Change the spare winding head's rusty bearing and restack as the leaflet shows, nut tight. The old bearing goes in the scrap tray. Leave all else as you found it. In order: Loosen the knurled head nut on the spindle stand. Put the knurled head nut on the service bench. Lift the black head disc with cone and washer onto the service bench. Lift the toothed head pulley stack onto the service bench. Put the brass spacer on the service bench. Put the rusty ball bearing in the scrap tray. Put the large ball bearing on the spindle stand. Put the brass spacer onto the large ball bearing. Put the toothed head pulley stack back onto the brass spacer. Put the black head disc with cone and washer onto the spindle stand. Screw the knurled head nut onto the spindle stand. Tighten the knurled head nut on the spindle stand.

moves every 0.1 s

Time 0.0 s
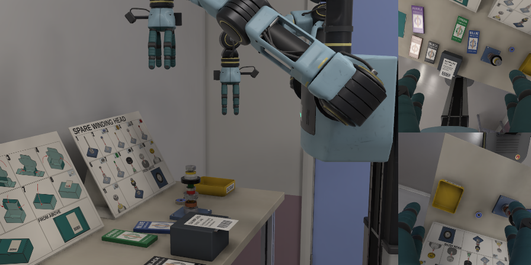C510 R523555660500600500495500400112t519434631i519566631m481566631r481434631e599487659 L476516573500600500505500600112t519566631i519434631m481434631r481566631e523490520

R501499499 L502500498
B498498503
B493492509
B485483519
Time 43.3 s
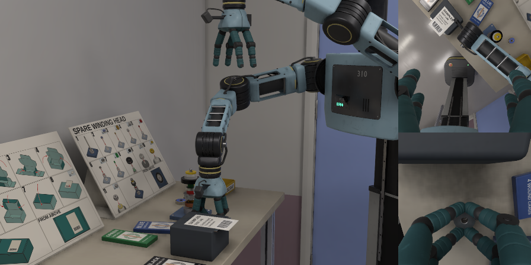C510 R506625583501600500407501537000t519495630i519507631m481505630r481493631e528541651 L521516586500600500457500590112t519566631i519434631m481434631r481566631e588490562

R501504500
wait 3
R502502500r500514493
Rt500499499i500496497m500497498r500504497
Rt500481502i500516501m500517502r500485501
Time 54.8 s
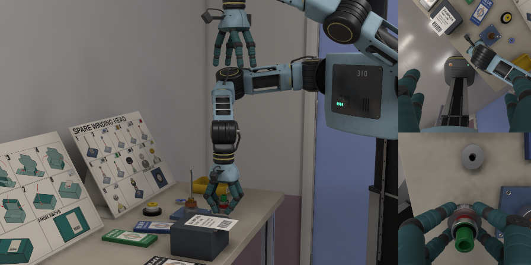C510 R516621600501600500407500537019t519483630i519518631m481517631r481483631e525536671 L521516586500600500457500590112t519566631i519434631m481434631r481566631e588490562

R507524497
R504516499
R502509500
hold
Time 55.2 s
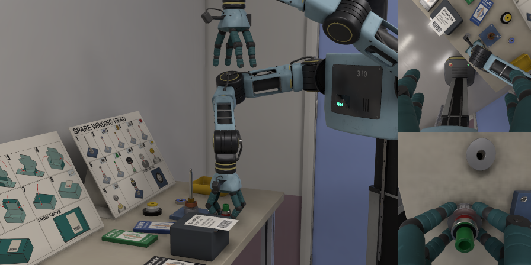C510 R517626600500600500407500537019t519483630i519518631m481517631r481483631e525539669 L521516586500600500457500590112t519566631i519434631m481434631r481566631e588490562

hold
hold
Rt500503500i500495499m500496499r500504499
Rt500499500i500499500m500500501r500499500
Rt500498500i500502500m500502500r500498500
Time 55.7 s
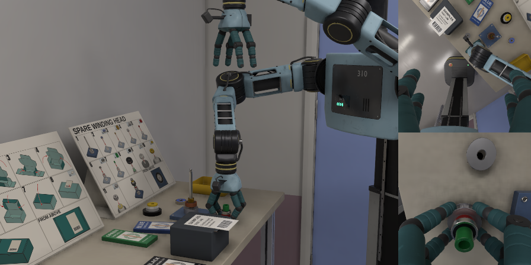C510 R517626600500600500407500537021t519481631i519518631m481517631r481481631e525539669 L521516586500600500457500590112t519566631i519434631m481434631r481566631e588490562

hold
hold
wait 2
Rt500492500i500509500m500510500r500492500
R501499500500499500500t500490500i500511500m500512500r500490500
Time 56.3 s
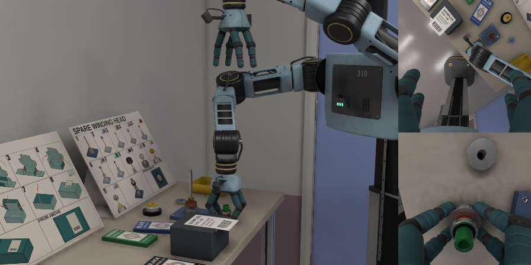C510 R517626600500600500407500537025t519479631i519520631m481520631r481480631e525539669 L521516586500600500457500590112t519566631i519434631m481434631r481566631e588490562

R501491500t499490500i500511500m500513500r500489500
R501479500t500496500i500508500m500509500
R498462504497500502500t500501500i500501500m500501500r500499500
R494449508493500503500i500498500m500498500r500502500
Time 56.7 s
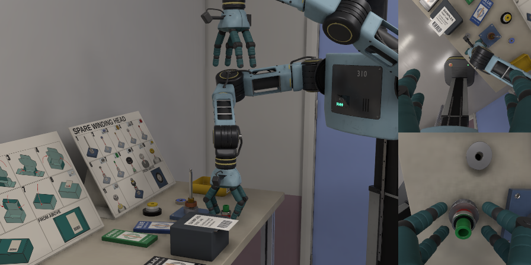C510 R517621600500600499407500536044t519470631i519531631m481531631r481470631e525536671 L521516586500600500457500590112t519566631i519434631m481434631r481566631e588490562

R490440514488500505500m500496500
R487437519484500506500
R484437523481500507500
R481440525479500508500
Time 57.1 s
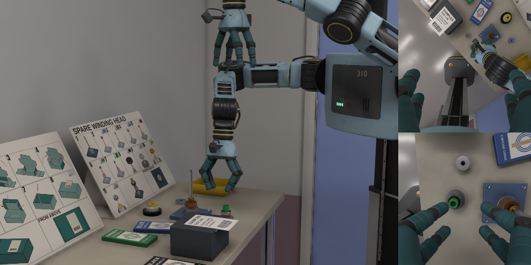C510 R513602605493598483407500536040t519472631i519528631m481528631r481472631e528529688 L521516586500600500457500590112t519566631i519434631m481434631r481566631e588490562

R476445528478500509500
R472454530478500509500
R470475530480500508500
R470499526482500507500
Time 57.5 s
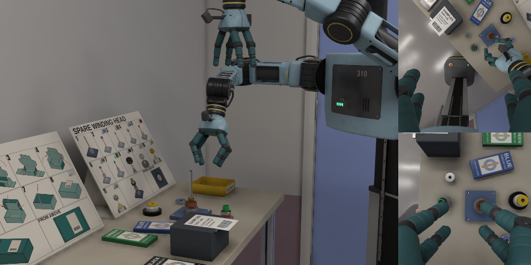C510 R504587614484590460407500536040t519472631i519528631m481528631r481472631e538528707 L521515586500600500457500590112t519566631i519434631m481434631r481566631e588490562

R473527517483500507500
R476546507483500507500
R481555495484500507500e498515497
R485556487487500506500
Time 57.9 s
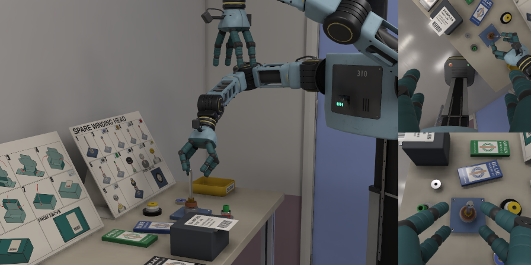C510 R496595617479581446407500536040t519472631i519528631m481528631r481472631e542533712 L521516586500600500457500590112t519566631i519434631m481434631r481566631e588490562

R490545483
R493533482
R496521485
R498513489499501501500
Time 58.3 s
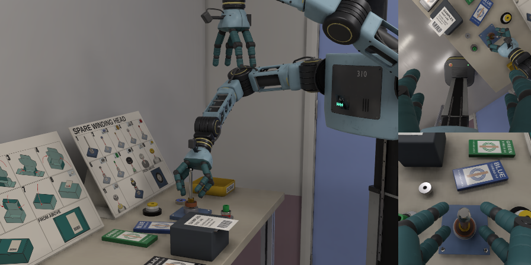C510 R491610612476575438407500536040t519472631i519528631m481528631r481472631e538536707 L521516586500600500457500590112t519566631i519434631m481434631r481566631e588490562

R500507494
hold
hold
R501500499
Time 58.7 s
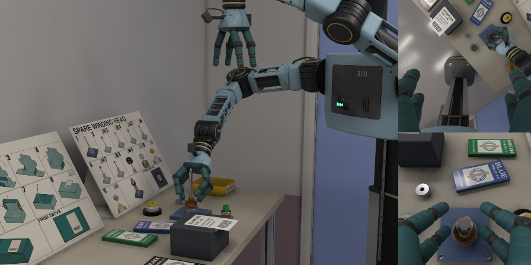C510 R491612610475575438407500537040t519472631i519528631m481528631r481472631e537537705 L521516586500600500457500590112t519566631i519434631m481434631r481566631e588490562

hold
hold
R502499499500499500500t500511500i500489500m500489500r500511500
R502499500r500512500
Rt500512500i500489500m500489500r500512500
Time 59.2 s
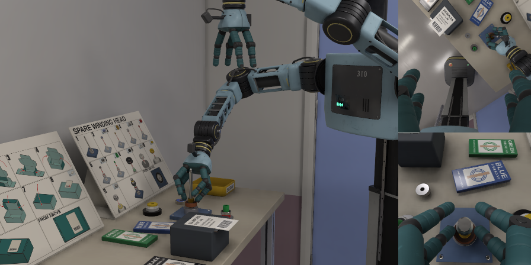C510 R491612610476575438407500536023t519481631i519520631m481520631r481481631e537537705 L521516586500600500457500590112t519566631i519434631m481434631r481566631e588490562

Rt500510500i500489500m500489500r500511500
Rt500503499i500495499m500496499r500504499
R502499499500501500500t500505498i500492497m500491497r500509497
Rt500505497i500491496m500488495r500512495
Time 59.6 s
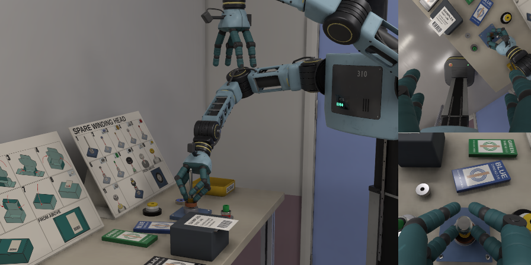C510 R491612610476575438407500536007t519488630i519512629m481515631r481485631e537537705 L521516586500600500457500590112t519566631i519434631m481434631r481566631e588490562

R502498499i500492496r500512495
R501489499
R501478500i500498499
R501460500
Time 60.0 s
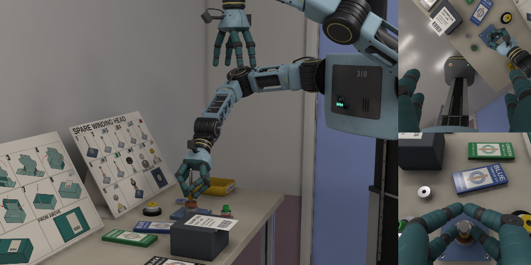C510 R491608610475575438407500537000t519492628i519506627m481515631r481485631e537536706 L521516586500600500457500590112t519566631i519434631m481434631r481566631e588490562

R502446500
R502436499
R503435499
R505446501
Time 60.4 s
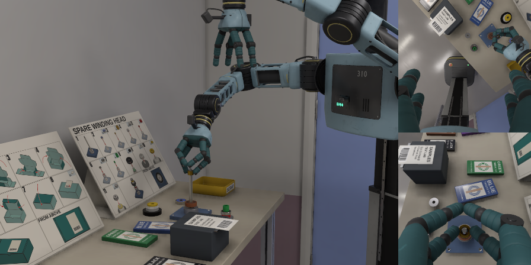C510 R491589610475575438407500537000t519492628i519506627m481515631r481485631e540532710 L521516586500600500457500590112t519566631i519434631m481434631r481566631e588490562

R510463504
R519490509
R529514514
R535535518
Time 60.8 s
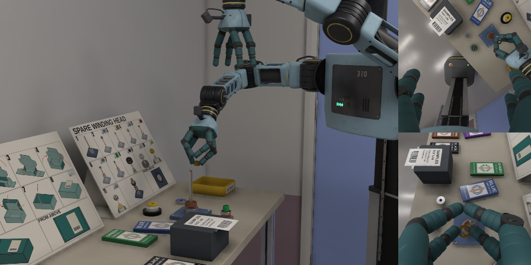C510 R497586614475575438407499537000t519492628i519506627m481515631r481485631e544531714 L521516586500600500457500590112t519566631i519434631m481434631r481566631e588490562

R538547519
R537554519
R535558518
R531559515
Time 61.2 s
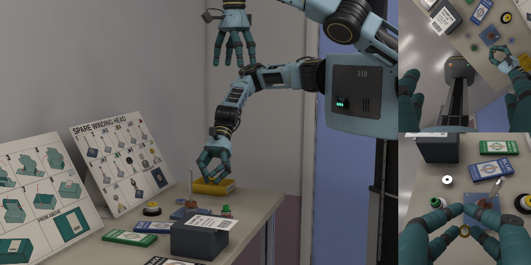C510 R508604620475574438407499537000t519492628i519506627m481515631r481485631e549534719 L521516586500600500457500590112t519566631i519434631m481434631r481566631e588490562

R526559512500500499500e498511497
R519550508e494509494
R512540505
R507527502
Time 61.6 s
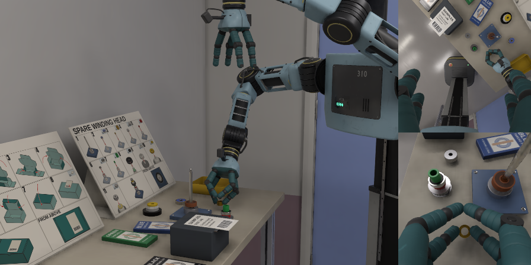C510 R513620622476574438407500537000t519492628i519506627m481515631r481485631e548537718 L521516586500600500457500590112t519566631i519434631m481434631r481566631e588490562

R504518500
R502509500
hold
hold
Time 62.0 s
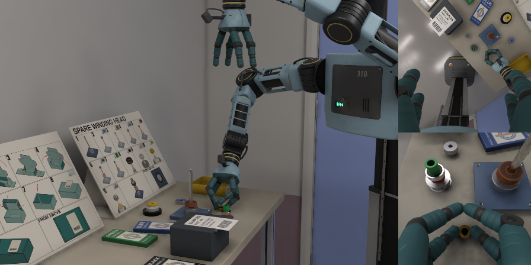C510 R514623622476575438407500537000t519492628i519506627m481515631r481485631e547539716 L521516586500600500457500590112t519566631i519434631m481434631r481566631e588490562

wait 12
Rt500497501i500502501m500493497r500507497
Rt500488502i500512503m500503499r500497499
Rt500481503i500521504m500513500r500487500
Rt500481502i500522503m500515501r500485500
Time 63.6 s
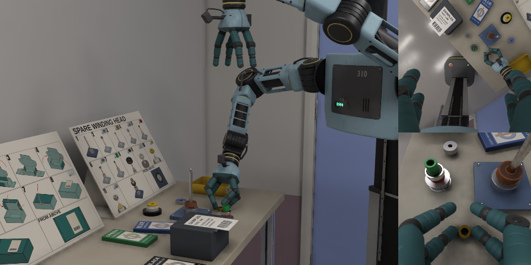C510 R513623623476575438407500537024t519478631i519519630m481520630r481480630e547539716 L521516586500600500457500590112t519566631i519434631m481434631r481566631e588490562

R502499500t500488501m500514501r500486501
R503493504m500507500r500493500
R502486508m500503500
R493476506
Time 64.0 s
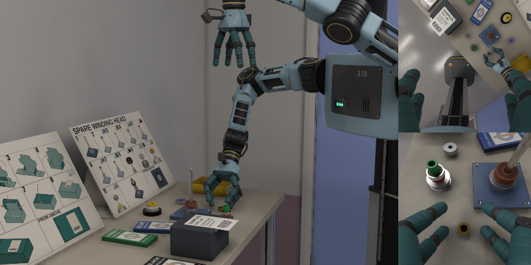C510 R514621624476575438407500537043t519470631i519530631m481530631r481470631e548538718 L521516586500600500457500590112t519566631i519434631m481434631r481566631e588490562

R481469501
R466466491
R456468482
R453480472
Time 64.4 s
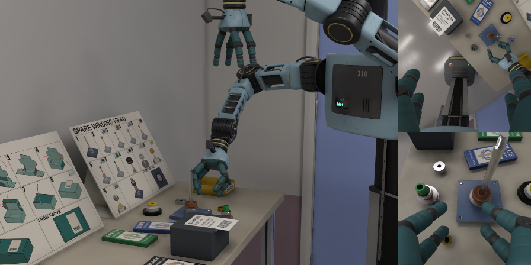C510 R502611622476575438407500537044t519470631i519530631m481530631r481470631e547535717 L521516586500600500457500590112t519566631i519434631m481434631r481566631e588490562

R458494467
R469506469
R481513475500501501500
R491513483
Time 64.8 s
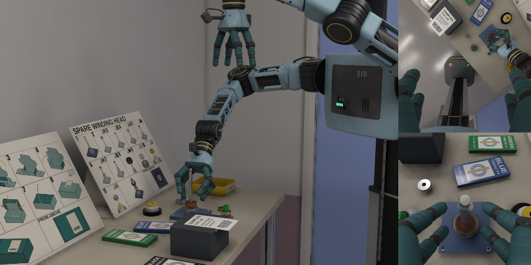C510 R492613612476575438407501537044t519470631i519530631m481530631r481470631e538536707 L521516586500600500457500590112t519566631i519434631m481434631r481566631e588490562

R496511489
hold
hold
R501501498
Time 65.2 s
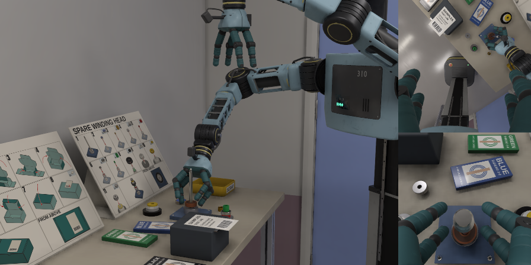C510 R491615610475575438407500537044t519470631i519530631m481530631r481470631e536537704 L521515586500600500457500590112t519566631i519434631m481434631r481566631e588490562

hold
hold
hold
Rt500512500i500489500m500488500r500511500
hold
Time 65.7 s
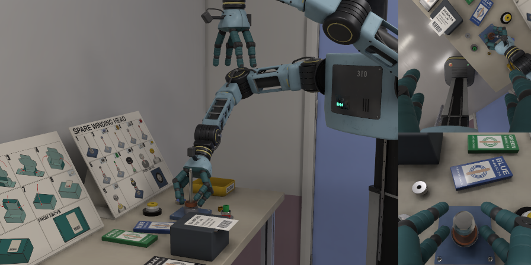C510 R491615610475575438407500537041t519472631i519529631m481529631r481471631e536538704 L521516586500600500457500590112t519566631i519434631m481434631r481566631e588490562

Rt500512500i500488500m500488500r500511500
Rt500505500i500495500m500501500r500499500
Rt500503500i500496500
R502498500t500501499m500494498r500505498
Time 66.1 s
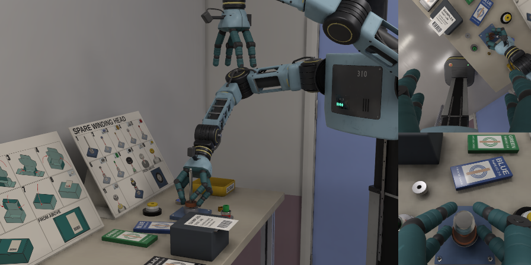C510 R491615610475575438407500537018t519483631i519518631m481525632r481475631e536538704 L521516586500600500457500590112t519566631i519434631m481434631r481566631e588490562

R502489500t500505498i500493498m500488497r500511497
R502476500t500508497i500488496m500482495r500517496e502490505
R502458499t500509497i500486495m500480494r500519495e504483509
R502443499i500490496
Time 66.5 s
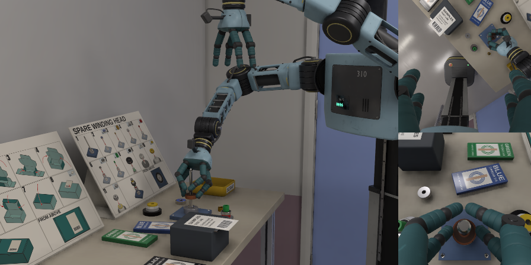C510 R491607610475575438407500537000t519492628i519507627m481522631r481476631e537535706 L521516586500600500457500590112t519566631i519434631m481434631r481566631e588490562

R502433499t500503499r500518494
R502431499i500498499
R503439501t500495501i500507502m500491497r500509497
R504451506t500493502i500510503m500494498r500506498
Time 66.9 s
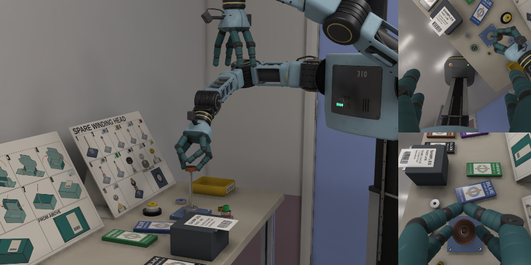C510 R491586611475575438407500538001t519490628i519508627m481522631r481476631e540529710 L521516586500600500457500590112t519566631i519434631m481434631r481566631e588490562

R507471520500502500500t500496502i500506502m500491498r500509498
R510490536500504500500t500502499i500497498m500485495r500516495
R513507551500506500500t500507498i500491496m500481494r500519494
R515518560500508500500r500519494
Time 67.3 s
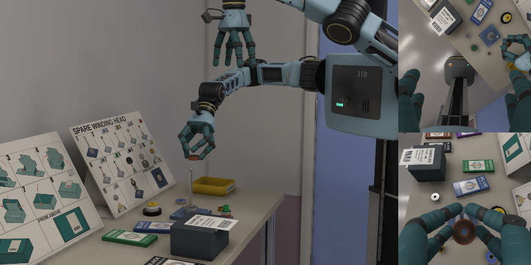C510 R494583622472574439409499542000t519491628i519507627m481522631r481476631e548529718 L521516586500600500457500590112t519566631i519434631m481434631r481566631e588490562

R517524564500509499500t500503499i500495498
R517527564500510499500
R518529564500511499500t500498501i500502502m500486496r500515496
R517530564501511500500t500493503i500509504m500494499r500507499
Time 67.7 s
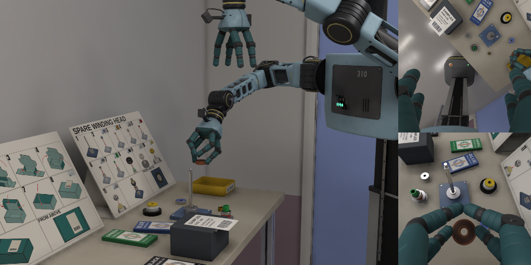C510 R499592643465574443414500552000t519491628i519507627m481522631r481476631e565531729 L521516586500600500457500590112t519566631i519434631m481434631r481566631e588490562

R517531564501511500500t500495502i500507503m500492498r500509498e554503518
R517531564501511500500t500501499i500499499m500485495r500516495
R517532563500510500500t500506497i500492496m500481493r500519493
R516531560500509500500
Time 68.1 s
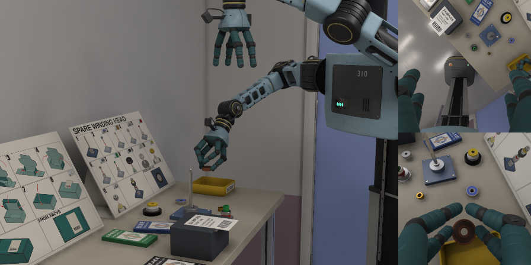C510 R504602664459574447421500561000t519491628i519507627m481522631r481476631e582532734 L521516586500600500457500590112t519566631i519434631m481434631r481566631e588490562

R514527551501507500500i500495498r500519494
R511521540501505500500
R507513524t500498501i500502501m500486496r500514496
R504506512t500493503i500509504m500494499r500506499
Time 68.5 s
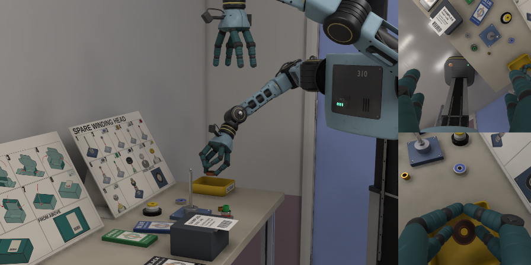C510 R507609676456574449424500566000t519491628i519506627m481522631r481476631e591532735 L521516586500600500457500590112t519566631i519434631m481434631r481566631e588490562

Rt500495502i500507503m500492498r500509498
Rt500501500i500499500m500485495r500515496
Rt500506497i500492496m500481493r500519493
Ri500492496
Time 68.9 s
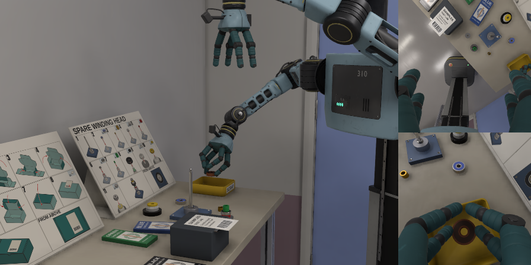C510 R507609677456574450425500566000t519491628i519507627m481521631r481476631e591532735 L521516586500600500457500590112t519566631i519434631m481434631r481566631e588490562

Rr500519494
Rt500501500i500498499
R501498499t500498501i500502501m500486496r500514496
Rt500493503i500510504m500494499r500506499
Rt500495502i500507503m500492498r500509498
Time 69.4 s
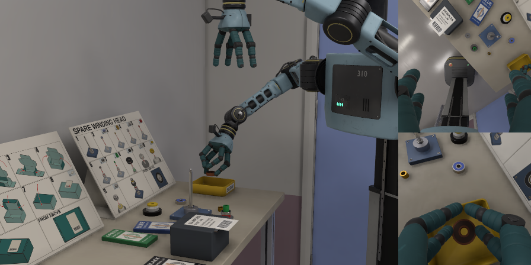C510 R507609677456574450425500566005t519488629i519510628m481522632r481476632e591531735 L521516586500600500457500590112t519566631i519434631m481434631r481566631e588490562

Rt500501500i500499500m500485495r500515495
Rt500506497i500492496m500481493r500519493
Ri500492496
Ri500495498r500518494
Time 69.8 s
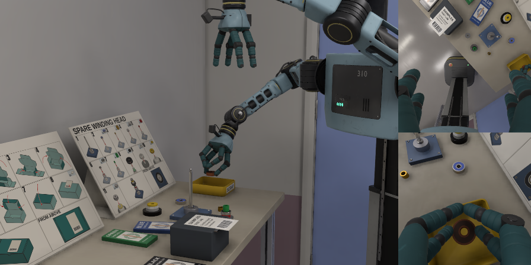C510 R507609677456574450425500566000t519492627i519506626m481521631r481477631e591531735 L521516586500600500457500590112t519566631i519434631m481434631r481566631e588490562

R502504499t500501500m500482494r500518494
R503515499t500498501i500502501m500486496r500514496
R504525500500501500500t500493503i500509504m500494499r500506499e489505499
R503531500t500495502i500507503m500492498r500509498e483507498
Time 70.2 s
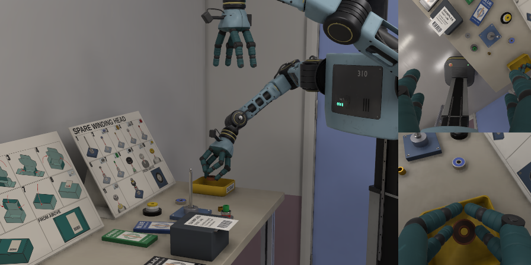C510 R507614677456574450425500566005t519488629i519510628m481522632r481476631e589532735 L521516586500600500457500590112t519566631i519434631m481434631r481566631e588490562

R503528500t500501500i500499500m500485495r500515495e482503498
R502522500t500506497i500492496m500481493r500519493e483501498
R502514500i500492496e486499498
Rt500503499r500518494
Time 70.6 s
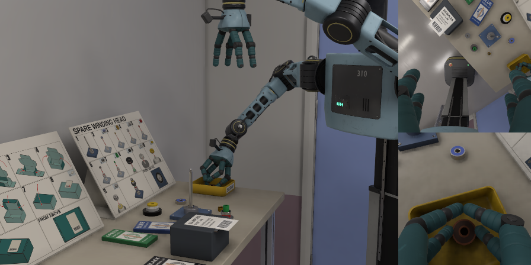C510 R507621677456574450425500566000t519492627i519506626m481521631r481477631e584533735 L521516586500600500457500590112t519566631i519434631m481434631r481566631e588490562

Ri500498499m500482494
Rt500498501i500502501m500486496r500514496
Rt500494503i500510504m500494499r500506499
Rt500495502i500507503m500492498r500509498
